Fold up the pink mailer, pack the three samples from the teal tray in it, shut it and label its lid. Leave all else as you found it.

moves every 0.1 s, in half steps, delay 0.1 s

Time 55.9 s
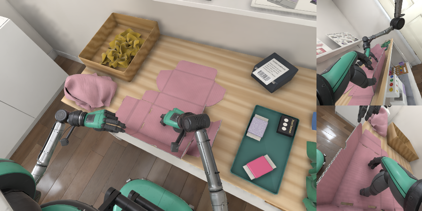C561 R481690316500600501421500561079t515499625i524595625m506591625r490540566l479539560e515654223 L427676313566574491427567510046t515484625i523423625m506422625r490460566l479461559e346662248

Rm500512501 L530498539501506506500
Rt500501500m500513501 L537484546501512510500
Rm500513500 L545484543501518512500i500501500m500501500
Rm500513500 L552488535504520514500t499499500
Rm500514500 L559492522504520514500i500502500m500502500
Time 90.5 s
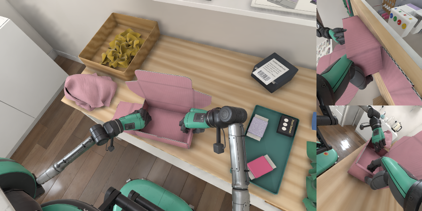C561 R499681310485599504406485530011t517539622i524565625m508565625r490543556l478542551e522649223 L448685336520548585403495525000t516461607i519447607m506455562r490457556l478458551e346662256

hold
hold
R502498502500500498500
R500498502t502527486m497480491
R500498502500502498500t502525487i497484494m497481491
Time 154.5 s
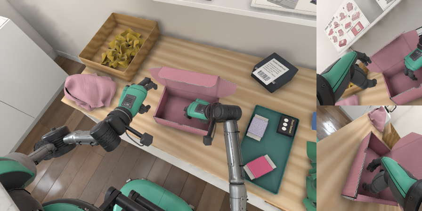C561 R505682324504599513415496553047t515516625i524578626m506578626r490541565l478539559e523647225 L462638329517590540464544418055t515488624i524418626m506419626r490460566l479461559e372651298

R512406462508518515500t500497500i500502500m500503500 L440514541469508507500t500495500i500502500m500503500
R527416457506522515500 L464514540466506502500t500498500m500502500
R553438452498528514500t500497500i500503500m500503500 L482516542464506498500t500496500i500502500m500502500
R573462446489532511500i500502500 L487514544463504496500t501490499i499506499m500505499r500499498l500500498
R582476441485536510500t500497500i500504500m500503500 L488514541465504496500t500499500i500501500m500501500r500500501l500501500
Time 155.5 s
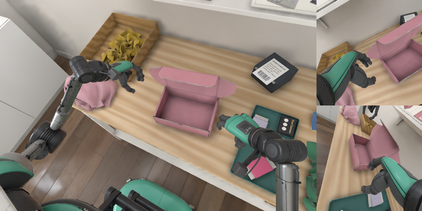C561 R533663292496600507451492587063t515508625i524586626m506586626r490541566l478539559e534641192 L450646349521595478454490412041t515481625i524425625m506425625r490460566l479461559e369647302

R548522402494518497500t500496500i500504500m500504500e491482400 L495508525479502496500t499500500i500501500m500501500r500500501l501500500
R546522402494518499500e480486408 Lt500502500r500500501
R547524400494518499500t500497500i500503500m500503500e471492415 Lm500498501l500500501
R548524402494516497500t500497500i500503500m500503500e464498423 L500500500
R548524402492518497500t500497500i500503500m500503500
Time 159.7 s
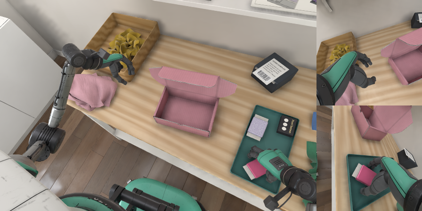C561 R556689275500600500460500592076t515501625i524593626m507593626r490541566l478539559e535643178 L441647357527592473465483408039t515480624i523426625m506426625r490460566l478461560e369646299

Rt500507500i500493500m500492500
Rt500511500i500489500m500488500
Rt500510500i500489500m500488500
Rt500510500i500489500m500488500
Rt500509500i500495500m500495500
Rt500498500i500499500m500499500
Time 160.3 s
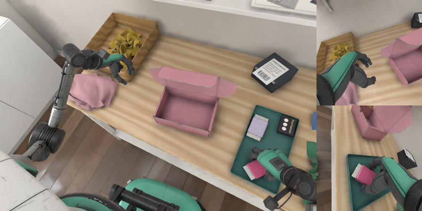C561 R556689275500600500460500592052t515512625i524579626m507579626r490541566l478539559e535644178 L441647358527592473465483408039t515480624i523426625m506426625r490460566l478461560e369646299

Rt501506499i499497499m500497499r500500499
Rt501515498i499492499m500493498r500500497l501500497
Rt502522496i499490498m499490497
R500496500r500500497
R498478500t502523496i499488498m499488497r500500497l501500498
R498456500l500500498
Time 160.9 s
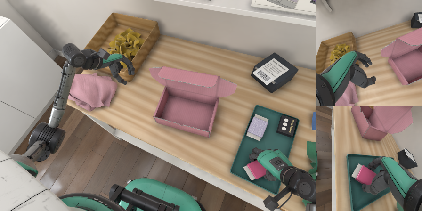C561 R556689275500600499460501592049t515514624i524578625m506578625r490540563l479539556e535643178 L441647358527592473465483408039t515480624i523426625m506426625r490460566l478461560e369646299

R500446500r500500497l500500498
R500448500r500500497l500500498
R500466500
Rt501522497r500501497l500501498
hold
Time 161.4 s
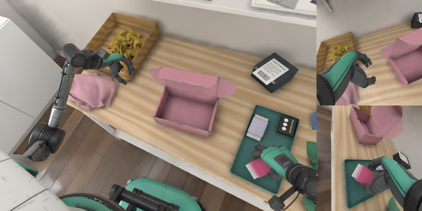C561 R556678275500600500460500592049t515514624i523578625m506578625r491540559l479540553e537641178 L441647358527592473465483408039t515480624i523426625m506426625r490460566l478461560e369646299

hold
Rt501523496m500489498r499501499l500501499
R498494500
R494462505500502500500
R490432515500506500500t500523496r500501499l500501499
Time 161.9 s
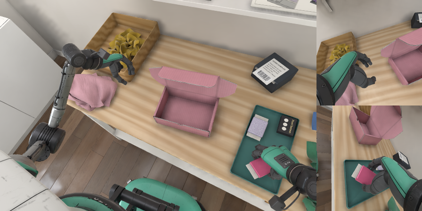C561 R556675275500600500461500592049t515513624i523577625m506577625r490542557l478541552e538640178 L441647358527592473465483408039t515480624i523426625m506426625r490460566l478461560e369646299

R470438537500518500500
R452464562500530500500
R440482575500536500500
R438484579500538500500
R436486581502538500500
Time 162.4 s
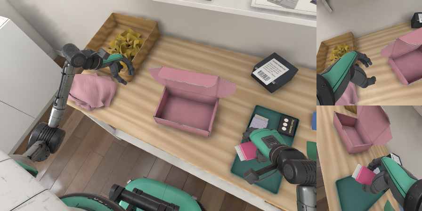C561 R544665290500600499485501599049t514513624i523577625m506578625r490543556l478542551e544638187 L441647358526592473465483408039t515480624i523426625m506426625r490460566l478461560e369646299

R436486581502538500500
R434488576502536500500e498532589
R427490570502534500500
R416494561502528500500t503523496m500488497
R407496554502522500500
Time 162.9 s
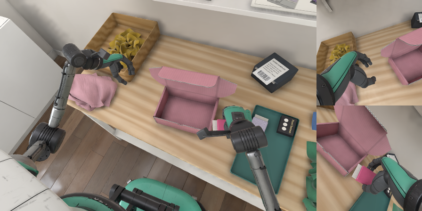C561 R526663309500600499516501599049t514513624i523577625m506578625r490543556l478542551e543645209 L441647358526592473465483408039t515480624i523426625m506426625r490460566l478461560e369646300

R402500547502518500500
R400502543500518500500
R402504543500518500500
R408506544500516500500
R432522544502512500500
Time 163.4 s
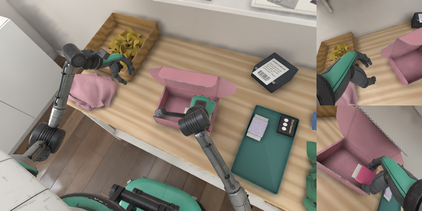C561 R501664321500600500532500595049t515513624i524577625m507577625r490543556l478542551e530653231 L441647358526592473465483408039t515480624i523426625m506426625r490460566l478461560e369646300

R463540544502508500500
R490560541
R506572534
R510582519
R507582507
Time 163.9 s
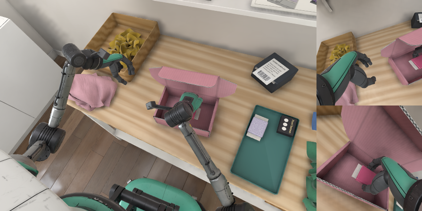C561 R497679331500600500535500594049t515513624i524577625m507577625r490543556l478542551e523656234 L441647358526592473465483408039t515480624i523426625m506426625r490460566l478461560e369646300

R504564502
R502542500
R502520500
Rt501517498i500491499m499491498
Rt500506500i500497500m500497500
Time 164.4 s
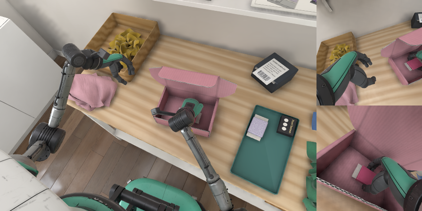C561 R497689331501600500535500594050t515513625i524578625m506578626r490543556l478542551e522658231 L441647358527592473465483408039t515480624i523426625m506426625r490460566l478461560e369646300

Rt500499500i500501500m500501500
R500498500t500499500i500501500m500501500
Rt500499500i500502500m500502500
Rt500498500i500502500m500502500
Rt500495500i500506500m500507500r500499502l500499501
Ri500506500r500497503
Rt500498500r500498506l500499504
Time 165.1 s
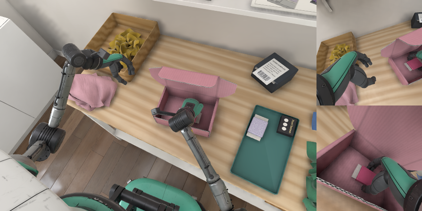C561 R497689331500600500535500594060t514508625i524583625m507583626r490542557l478542551e522658231 L441647358527592473465483408039t515480624i523426625m506426625r490460566l478461560e369646300

Rr500499504l501498506
Rr500500503
Rr500500502l500500503
R500498498r500500502l500500502
Rr500500502
R500498500r500500502l501499502
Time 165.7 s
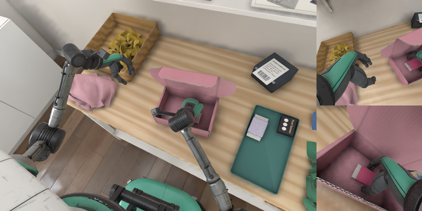C561 R497689331500600500535500594064t514507625i524586625m507586626r490540563l478540558e523658231 L441647358527592473465483408039t515480624i523426625m506426625r490460566l478461560e369646300

Rr500500502
Rr500500502
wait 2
R498462496
R497426492e512486517
R498410486
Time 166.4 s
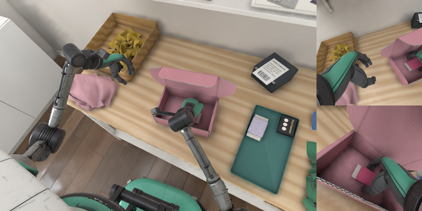C561 R497684331500600501535499594064t514507625i524586625m507586626r490540566l479539560e523656232 L441647358527592472465483408039t515480624i523426625m506426625r490460566l478461560e369646300

R501416476498500500500
R513428456498498500500
R530440440498492500500
R556464440498480500500
R581482447498470500500
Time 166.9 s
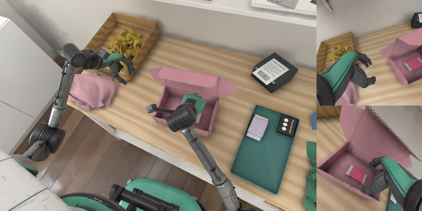C561 R501665321500600500531500595064t514507625i524586625m507586626r490540566l479539560e531653227 L441647358527592472465483408039t515480624i523426625m506426625r490460566l478461560e369646300

R598492453498464500500
R600494459500462500500
R597496463500462500500
R591498470500462500500i500501500m500501500
R574500482500462500500
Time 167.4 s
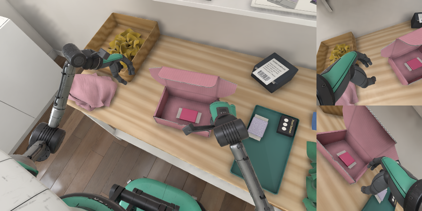C561 R525664310501600500499500600064t514507625i524586625m506586626r490540566l479539560e546642207 L441647357527592472465483408039t515480624i523426625m506426625r490460566l478461560e369646299

R555504492500462500500t501499500
R546508499500462500500i500501500
R546510501500462500500i500501500m500501500
R547508503500464500500
R547510503500464500500t500499500i500501500m500501500
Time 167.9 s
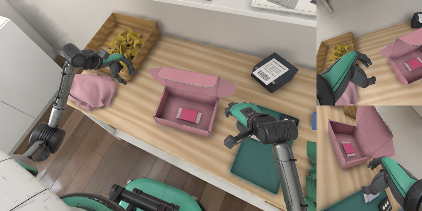C561 R540665308500600500465500594066t515506625i524587625m507587626r490540566l479539560e549637206 L441647358527592473465483408039t515480624i523426625m506426625r490460566l478461560e369646300

R545510503500462500500
R545510503500462500500t500499500i500502500m500501500
R545508503500462500500t500499500i500501500
R546510501500462498500t500499500i500501500m500501500
R546510501500462498500t500499500m500501500
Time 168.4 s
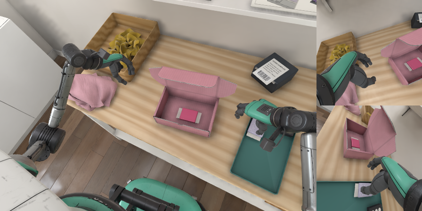C561 R551668309500600500436500577068t515505625i524589625m507588626r490540566l479539560e550635215 L441647358527592473465483408039t515480624i523426625m506426625r490460566l478461560e369646300

R545510503500462498500t500499500i500501500m500501500
R541516504500464500500t500499500
R532526503500468500500
R522548502500480498500
R512564501
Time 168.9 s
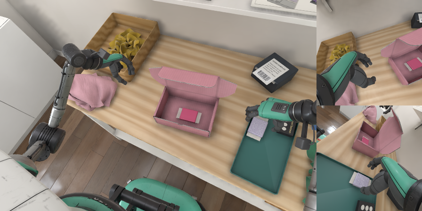C561 R561673310500600500416500553070t515504625i524589625m507589626r490540566l479539560e549634226 L441647358527592473465483408039t515480624i523426625m506426625r490460566l478461560e369646300

R504548500
hold
R500500500
hold
R500502500
R500514500
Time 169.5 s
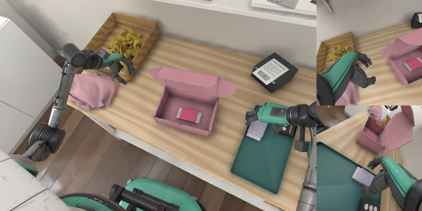C561 R562681310501600500415501553070t515504625i524589625m507589626r490540566l479539560e548635227 L441647358527592473465483408039t515480624i523426625m506426625r490460566l478461560e369646300

R500524500
R502528498
R504526498
R506516495
R511506493
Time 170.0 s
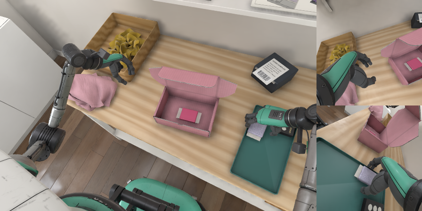C561 R563686309500600500415500552070t515504625i524589625m507589625r490540566l479539560e547636227 L441647357527592473465483408039t515480624i523426625m506426625r490460566l478461560e369646300

R515506490m499500500
R515508490
R510512495500500500500
R504518498
R502518498i499495501
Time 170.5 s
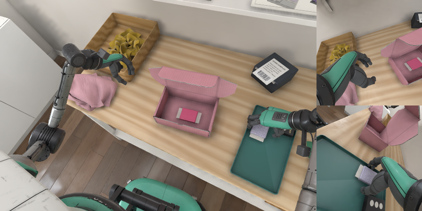C561 R565687308499600501415498552073t515504625i524594625m506590625r490540566l479539560e547636227 L440647357527592473465483408039t515480624i523426625m506426625r490460566l478461560e369646299

R502518498i499494501
hold
Ri499493501
R502516498t500501500m501498500
R504510498t500503500i499495501
R506504495t500509500i499493501m500495500r500501498l500500498
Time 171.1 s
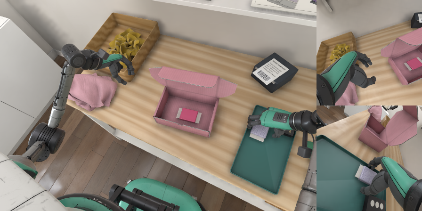C561 R565687308498600502415497552072t515504625i524593625m506589625r490540566l479539560e547636227 L440647357527592473465483408039t515480624i523426625m506426625r490460566l478461560e369646299

R508502495t501516500i499489501m500492500r500500497
R508504495t501515499i499487500m500492499r500500497l501500497
R504506500t501515498i500489499m500491499r500500497l501501497
R502510500t499492499i501501499m500502500r500500502l500500502
R500510500t499489500r500500502l500500502
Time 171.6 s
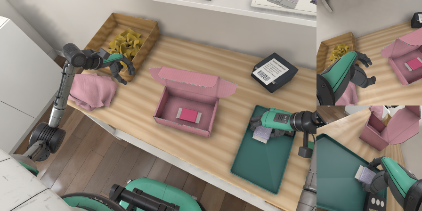C561 R566688307500600500415499552051t516517624i523582625m507583625r490540562l479540556e547636227 L441647357527592473465483408039t515480624i523426625m506426625r490460566l478461560e369646300

Rt499489500i501503500
R502502500t499495500r500500502l500500501
Rt500499500l500500501
Rt500504500i500496500m500497500
Rt500510500i500491500m500492500
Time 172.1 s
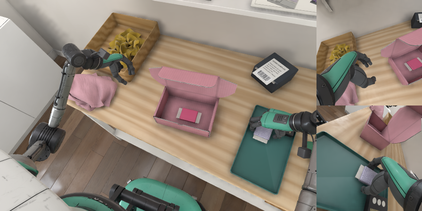C561 R567689307500600500415500552063t515507624i524585625m506585625r490540566l479539559e547636227 L441647358527592473465483408039t515480624i523426625m506426625r490460566l478461560e369646300

Rt500502500i499499500m500499500
Rt500510499i499496500m500496499r500500499l500500499
Rt501517498i499493500m500493499r500500497l500500497
Rt502523497i499488499m500489498l501500497
R498496500t501520497r500500497
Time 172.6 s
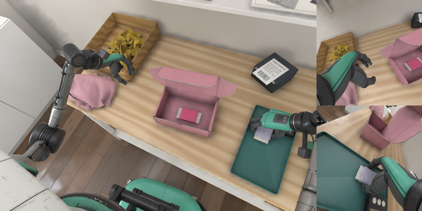C561 R567689307500600500415500552050t515515624i523580625m507581625r490540564l478539558e547636227 L441647358527592473465483408039t515480624i523426625m506426625r490460566l478461560e369646300

R498478500t501522496i499487498m499488497r500500497l501501498
R500458498m499488498l501501498
R500446498r500500497l500500498
R500448498r500500497l500500498
R500466500
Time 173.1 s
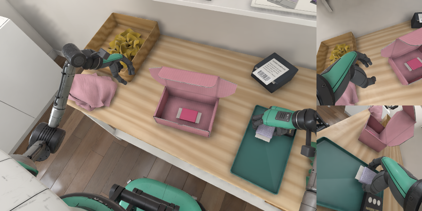C561 R566681307500600500415500553049t515515624i523579625m506579625r491540560l479540554e549634225 L441647358527592473465483408039t515480624i523426625m506426625r490460566l478461560e369646300

Rr500501497l500501498
hold
hold
Rr499501499l500501499
R498492500
R494462501500502500500
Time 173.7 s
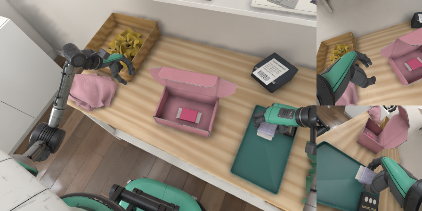C561 R566678307500600500415500553049t515515624i523579625m506579625r490541557l479541552e549634226 L441647358527592473465483408039t515480624i523426625m506426625r490460566l478461560e369646300

R486434500500508500500r500502499
R472442499500520500500e512492466
R458468499500532500500
R450486499500538500500
R448490502500540502500
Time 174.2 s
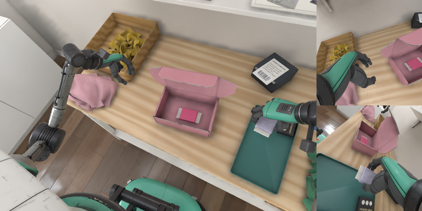C561 R560667307501600500425501566049t515515624i523579625m506579625r490543556l478542551e551633216 L441647358527592472465483408039t515480624i523426625m506426625r490460566l478461560e369646300

R446492502500540502500
R446492502500540502500
R444492502500540502500
R444492502500540502500
R446490502500538500500
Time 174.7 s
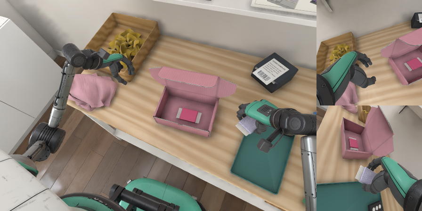C561 R546665308500600500453500588049t515515624i523579625m506579625r490543556l478542551e551634207 L441647358527592472465483408039t515480624i523426625m506426625r490460566l478461560e369646300

R446490502500538500500
R446492502500540502500
R444494504500540502500
R437494509500538500500
R426496518500536500500
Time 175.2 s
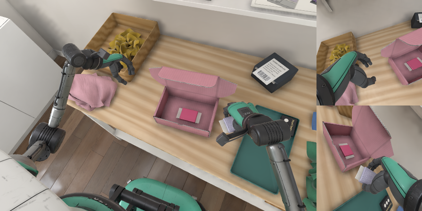C561 R532663309500600500487500599049t515515624i523579625m506579625r490543556l478542551e549637206 L441647357527592473465483408039t515480624i523426625m506426625r490460566l478461560e369646300

R413498530500536500500
R402502539500536500500
R396502545500534500500
R396504545500534500500
R404508547500532500500
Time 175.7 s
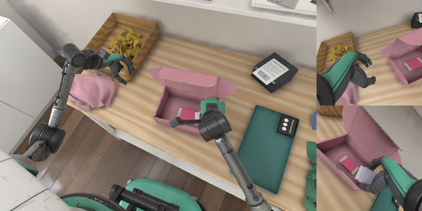C561 R508663318500600500518500598049t515515624i523579625m506579625r490543556l478542551e537649226 L441647358526592473465483408039t515480624i523426625m506426625r490460566l478461560e369646300

R419516547500528500500
R455536549500518500500
R489558547
R508576533
R508582517
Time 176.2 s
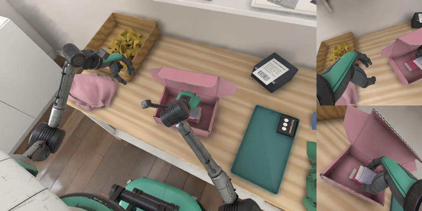C561 R494673330500600499535500594049t515515624i523579625m506579625r490543556l478542551e525653237 L441647358527592473465483408039t515480624i523426625m506426625r490460566l478461560e369646300

R505568506
R502546502502500500500
R502522500
Rt501517497i499491499m500492498
Rt500506500i500497500m500497500
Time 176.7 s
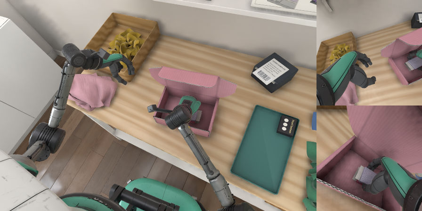C561 R495685332500600500535500594049t515515624i523579625m506579625r490543556l478542551e524655234 L441647358527592473465483408039t515480624i523426625m506426625r490460566l478461560e369646300

Rt500499500i500501500m500501500
Rt500499500i500501500m500501500
Rt500499500i500502500m500502500
Rt500498500i500502500m500502500
Rt500495500i500506500m500506500r500499501l500499501
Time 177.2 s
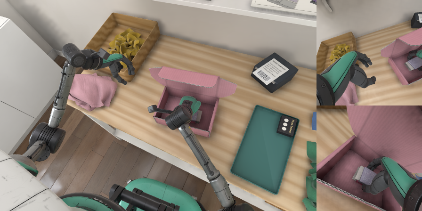C561 R495685332500600500535500594055t515512624i523581625m506582625r490543556l478542551e524655234 L441647358527592473465483408039t515480624i523426625m506426625r490460566l478461560e369646300

Ri500505500m500505500r500499502l500499504
Rm500503500r500498506l500499503
Rr500499504l501499506
Rr500497504
Rr500498503
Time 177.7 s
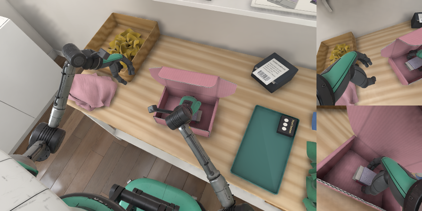C561 R495685332500600500535500594064t515507624i523586625m506586625r490541561l479540557e524655234 L441647358527592473465483408039t515480624i523426625m506426625r490460566l478461560e369646300

R500498500r500499503l500500502
hold
hold
R500498500r500501502l500499501
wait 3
R497464494
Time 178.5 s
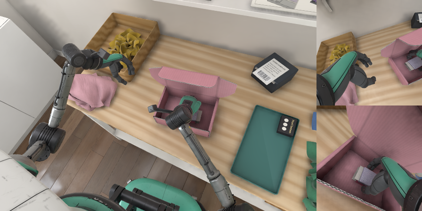C561 R495685332500600500535500594064t515507624i523586625m506586625r490540566l478539560e524655234 L441647358527592473465483408039t515480624i523426625m506426625r490460566l478461560e369646300

R497428488
R501412472
R507422453
R528442443498490500500e541482467
R552462444498480500500e558476445
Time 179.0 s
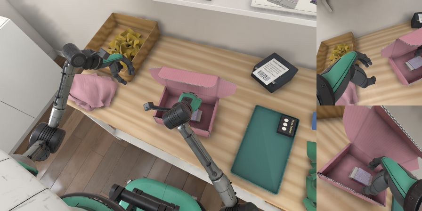C561 R496668325500600501534499594064t515507624i523586625m506586625r490540566l478539560e529652232 L441647358527592472465483408039t515480624i523426625m506426625r490460566l478461560e369646300

R577478449498470500500
R590490454498466500500
R596492459500462500500
R596494461500462500500
R595496470500462500500
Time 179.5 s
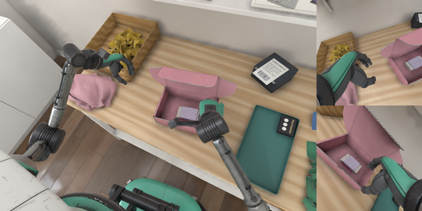C561 R517664313500600500506500600064t515507624i523586625m506586625r490540566l478539560e546642212 L441647358527592472465483408039t515480624i523426625m506426625r490460566l478461560e369646299

R592500478500462500500
R585504491500462500500
R582506499500462500500
R581508503500462500500
R581508505500462500500
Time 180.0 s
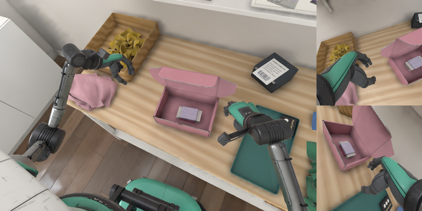C561 R540664309500600500472500596064t515507624i523586625m506586625r490540566l478539560e552633205 L441647358527592473465483408039t515480624i523426625m506426625r490460566l478461560e369646299

R581508505500462500500
R581510505500462500500
R581510503500462498500
R581508503500462498500
R581508505500462498500
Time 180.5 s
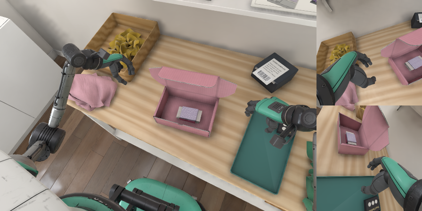C561 R561667310500600500442500581064t515507624i523586625m506586625r490540566l478539560e552631217 L441647358527592473465483408039t515480624i523426625m506426625r490460566l478461560e369646300

R581508505500462498500
R579508505500464498500
R577510504500466498500
R563510503500472498500
R547512503500478498500
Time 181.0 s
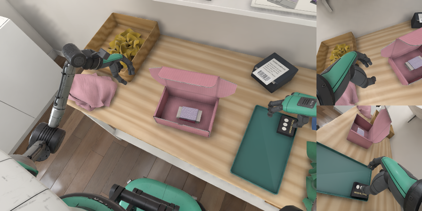C561 R581670311499600500419499558064t515507624i523586625m506586625r490540566l478539560e550622239 L441647358526592473465483408039t515480624i523426625m506426625r490460566l478461560e369646300

R534512502500484496500
R520506500500490496500e472420579
Re479444549
hold
hold
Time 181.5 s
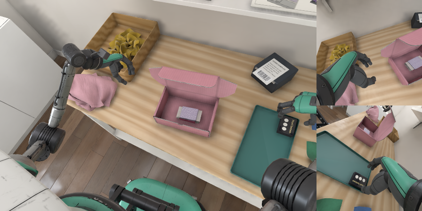C561 R586671312500600500413500549064t515507624i523586625m506586625r490540566l478539560e546607254 L441647358527592473465483408039t515480624i523426625m506426625r490460566l478461560e369645299

hold
hold
R500502498
hold
R500502498500498500500
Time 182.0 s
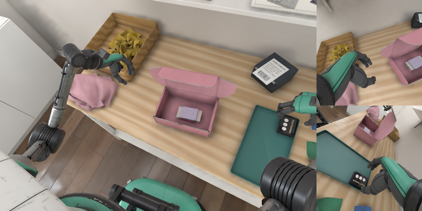C561 R586672311500600500413500549064t515507624i523586625m506586625r490540566l478539560e545607254 L441647358527592472465483408039t515480624i523426625m506426625r490460566l478461560e369646299

hold
R500500500500500500500
hold
hold
R504510502508500497500e516548462
R502514498513498495500e528584423
